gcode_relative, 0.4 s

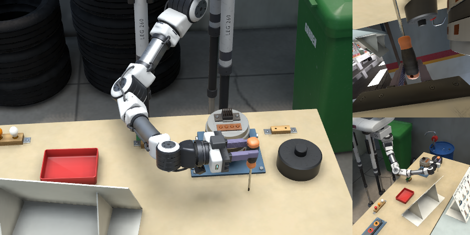R 814 119 173, -9 100 -4, -100 -9 -1, 33. Base. Camera 1876 -158 1261, -74 5 -67, 8 100 0

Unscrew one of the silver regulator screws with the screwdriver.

G91 G1 X2.9 Y-28.0 Z-4.1 A-1.7 B-0.1 C0.0 S28.5
